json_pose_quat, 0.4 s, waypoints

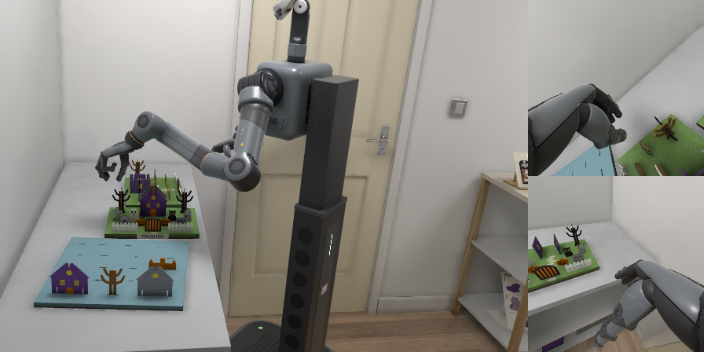R 431 -110 78, -10 52 -85, 99 2 -10, 96, tips 17 -13 122, 29 106 123, 6 107 125, -18 107 121. L 423 480 175, 7 3 -100, -82 -57 -7, 22, tips 17 -28 124, 25 -66 125, 6 -66 125, -13 -40 67. Base. Camera -811 1639 764, 47 -82 -32, -85 -52 9
{"right": {"position": [0.431, -0.110, 0.078], "rotation": [0.229, -0.682, -0.677, -0.154], "gripper": 0.096, "thumb": [0.017, -0.013, 0.122], "index": [0.029, 0.106, 0.123], "middle": [0.006, 0.107, 0.125], "ring": [-0.018, 0.107, 0.121]}, "left": {"position": [0.423, 0.480, 0.175], "rotation": [0.030, -0.887, 0.460, -0.022], "gripper": 0.022, "thumb": [0.017, -0.028, 0.124], "index": [0.025, -0.066, 0.125], "middle": [0.006, -0.066, 0.125], "ring": [-0.013, -0.040, 0.067]}, "base": [0.000, 0.000, 0.000]}

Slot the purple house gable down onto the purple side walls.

{"right": {"rotation": [0.228, -0.683, -0.677, -0.154]}, "left": {"position": [0.356, 0.584, 0.174], "rotation": [0.030, -0.968, 0.251, -0.012]}}
